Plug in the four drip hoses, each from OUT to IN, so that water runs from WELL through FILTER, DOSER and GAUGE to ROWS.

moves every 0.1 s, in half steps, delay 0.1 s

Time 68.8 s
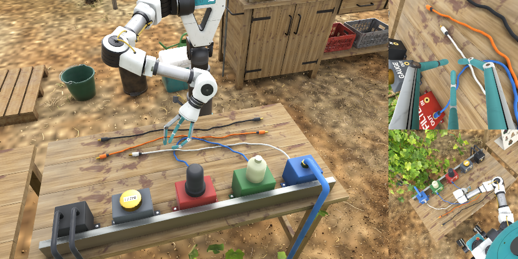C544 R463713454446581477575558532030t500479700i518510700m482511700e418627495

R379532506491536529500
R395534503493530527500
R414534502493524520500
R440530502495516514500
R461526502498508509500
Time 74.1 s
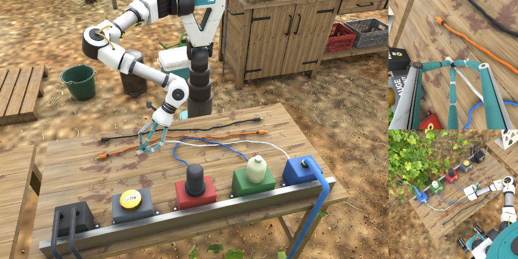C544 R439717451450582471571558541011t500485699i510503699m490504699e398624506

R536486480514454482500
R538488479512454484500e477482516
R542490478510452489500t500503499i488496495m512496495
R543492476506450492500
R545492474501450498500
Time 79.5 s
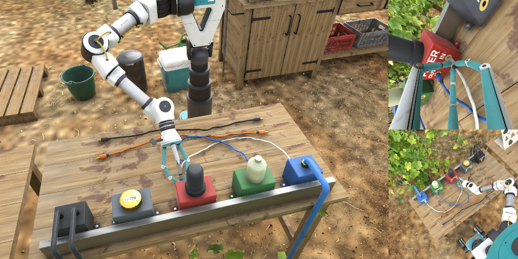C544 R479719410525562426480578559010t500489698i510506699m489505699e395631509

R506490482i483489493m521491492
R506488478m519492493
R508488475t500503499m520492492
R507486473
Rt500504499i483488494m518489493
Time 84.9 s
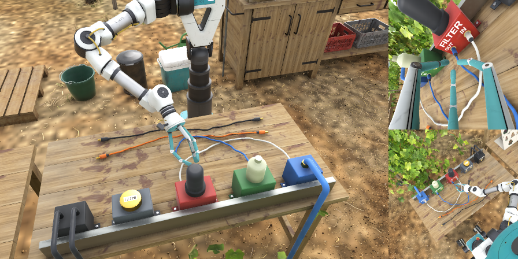C544 R493709430549555432467584544024t500481699i516509699m484509699e386630516

R598492596494454493500t500499500
R600494593497454495500t500499500m499501500
R602498593499454498500t500499500
R605500590500454500500t500498500i501501500m498500500
R607504589502454501500t500499500m499500500
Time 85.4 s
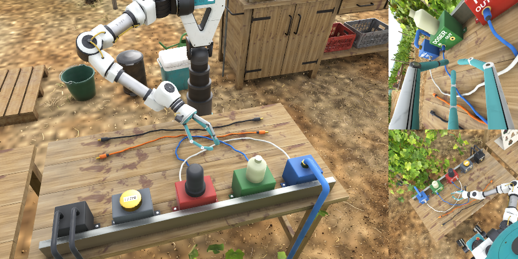C544 R514708450570551450458586529028t500480699i517510699m483510699e387634517

R608506587503456505500i501500500
R608508585505456509500
R609512583503456512500
R611516582504454515500
R610522578505454517500
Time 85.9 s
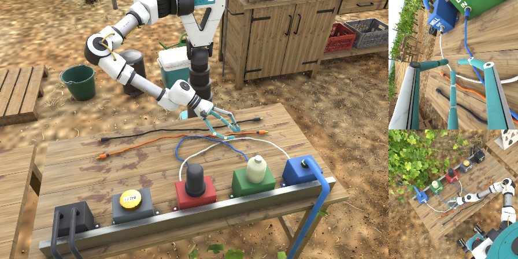C544 R537711469580555475447583516030t500479699i519510699m482510699e399632506

R609526574503454520500
R600532564503458518500
R584534552502466516500
R564534539501476512500
R544530525
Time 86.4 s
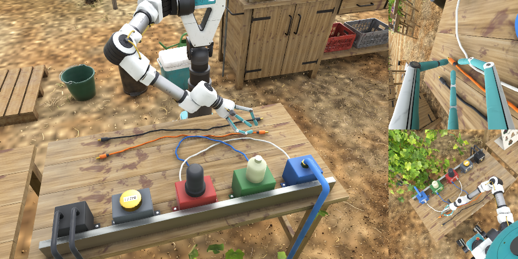C544 R558718484576565500435576500030t500479699i519510699m482510699e424624493

R525524516499494504500
hold
R505504503
hold
hold
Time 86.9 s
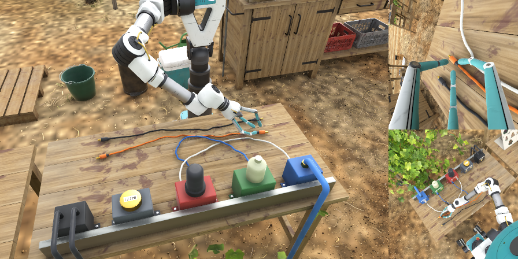C544 R562722487574567503433574497030t500479699i519510699m482510699e432625491

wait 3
R509514502i499500500m501500500
R517528502500502500500t500505499i494497498m506496498
R519536503t500502500i498499500m502499500
R518534504t500501500i498499500m502499500
R511524501t500505498i493496498m506497498
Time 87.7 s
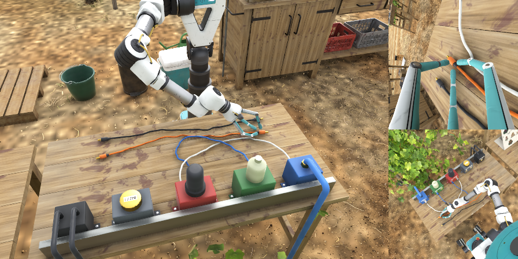C544 R564726486574567502433574498022t500482699i515509698m486508698e434628491

R507518502t500501500i498499500m502499500
R502510501t500504499i495498499m505498499
Rt500498502i505504502m495504502
Rt500498502i506505503m494505503
Ri507506503m493506503
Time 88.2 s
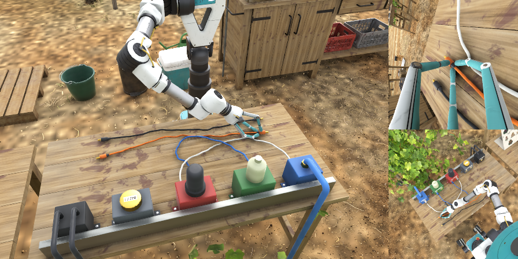C544 R565729486575567502433575498015t500483699i511505698m489505698e435632491

Rt500499500i499501502m501501502
Rt500500499i498501501
Ri497501501m503501501
Ri496501501m504501501
Ri496501501m500503501
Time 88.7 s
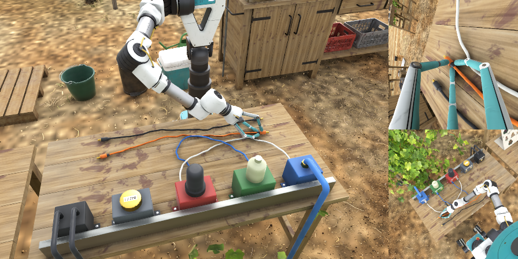C544 R565729486575567502433575498015t500481700i511503699m489503699e435632491

Rt500504499i496501499m504501499
Rt500509498i491498497m510498497
Rt500510497i489497496m512497496
hold
hold
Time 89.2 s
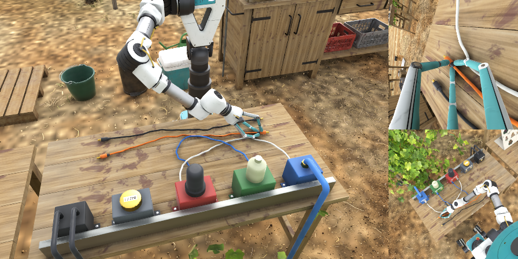C544 R565729486575567502433575498012t500482699i510502699m491503699e436632491

R501498504
R501492504
R501476504
R501460504
R501462502
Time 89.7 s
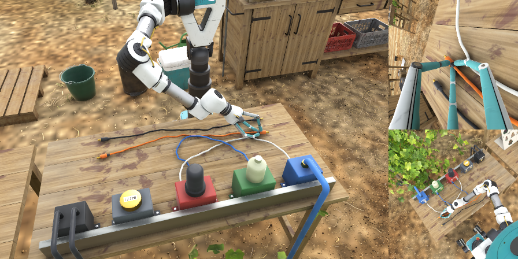C544 R565728486574567502433574498010t500485698i510503699m491503699e436631491

hold
R501490502
hold
hold
hold
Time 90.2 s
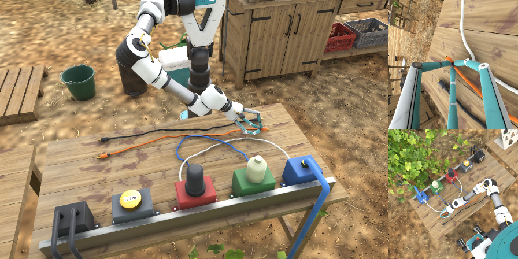C544 R565723486574567502433574498010t500486698i510504699m491504699e435626491

R498488499499506498500
R491478496501514496500
R480472489499526490500
R471472483498536486500
R465478476498542484500
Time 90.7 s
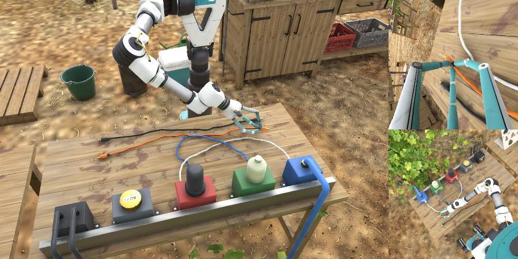C544 R563720485576564495436577504010t500486698i510503699m491504699e432626491

R459480472497546482500
R458484468495546483500
R455488464493546483500e439564535
R454490461492546486500e451560532
R453492457493548488500
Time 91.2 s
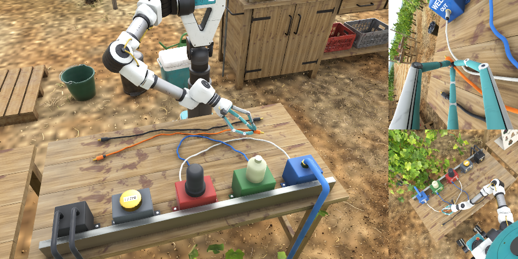C544 R554716476578555469450584521010t500486698i510503699m491504699e419634496

R455492454494548491500
R456494452497550495500
R457496447497550497500
R456496444500550500500
R457498441501550502500
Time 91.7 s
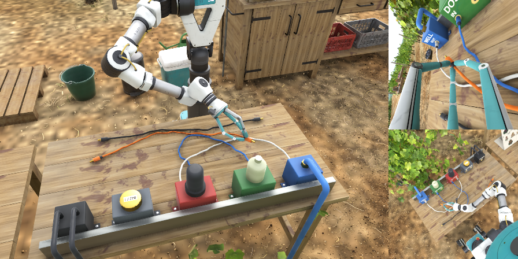C544 R544715464565549442464587533010t500486698i510503699m491504699e415642500

R460498436503548505500
R465502433508548506500
R466502428510548508500
R471504423512548507500
R476506419512548507500
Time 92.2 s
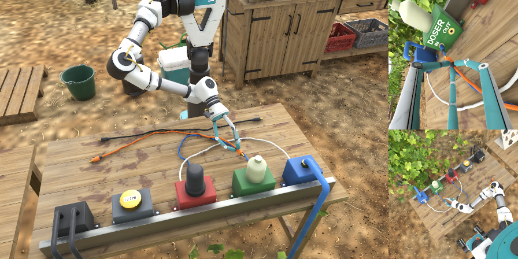C544 R534716448540554426475584548010t500486698i510503699m491504699e421644498

R485510419510540506500e554494484
R494510425507530504500
R500508440505518503500
R503506456
R503504474
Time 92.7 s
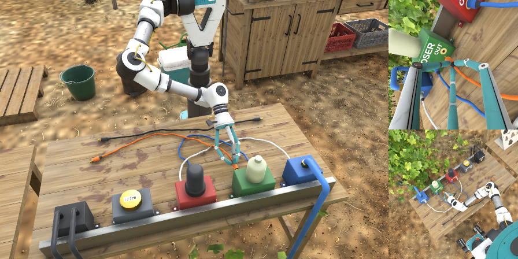C544 R530719432521560423484580558010t500486698i510504699m491504699e431643495

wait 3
R501496502
hold
hold
R502498493500504500500
R505498486500508500500
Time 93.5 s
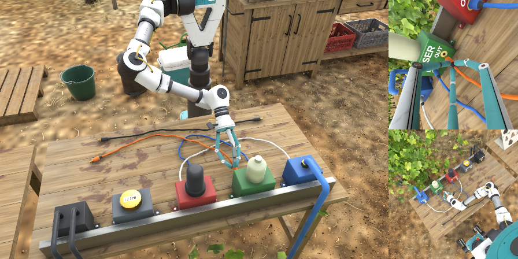C544 R531719430520560423485580558010t500486698i510504699m491504699e432643495

R507498488
hold
R502498499500502500500
hold
hold
hold
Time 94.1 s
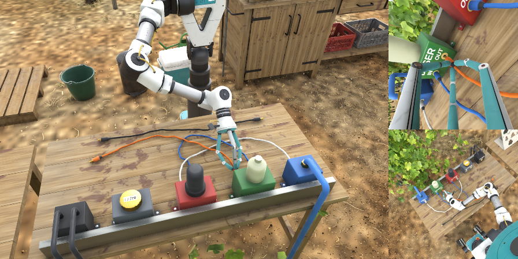C544 R531720428517560422487580559010t500486698i510504699m491504699e434643494

hold
R502498501
R503498497
R505498495
R504496493
R504496493
R504494491
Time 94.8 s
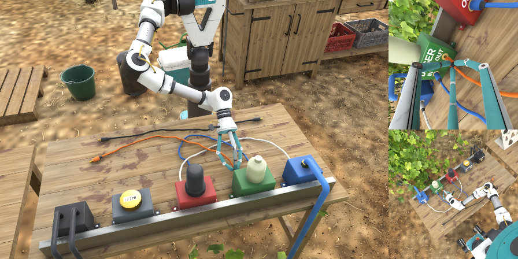C544 R531720426517560422487580559010t500486698i510504699m491504699e435643494

R505494488
R505494486
R504494484
R504494482
hold
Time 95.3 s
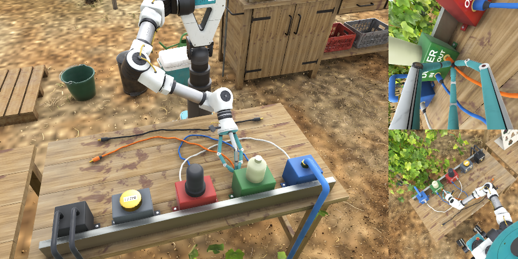C544 R532719424518561422487580559010t500488697i510505699m491505699e436643494

hold
R502496493
hold
hold
R503494489t500506499i484491494m515490494
R506492482t500507498i482490493m517489493
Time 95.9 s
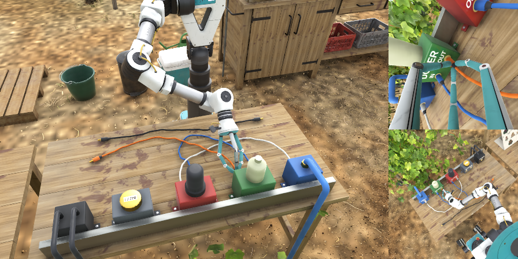C544 R532719424517561423487579559010t500488697i510506699m491506699e436643494

R506490476t500508498
R505488474i482489492
R506488469
R506488469i481488492m518489492
hold
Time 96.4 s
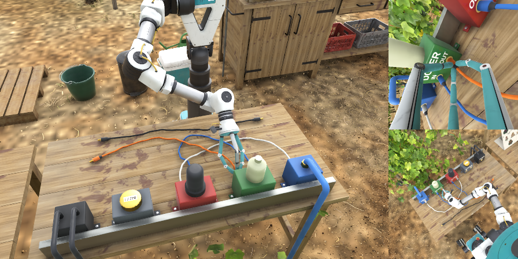C544 R533718421518561423487579560008t500493696i511507699m491507699e437642493

R504490478
hold
hold
R502494485t500501499m517486493
R500496492i481487493m516487494
R499498498t500501500i482487493
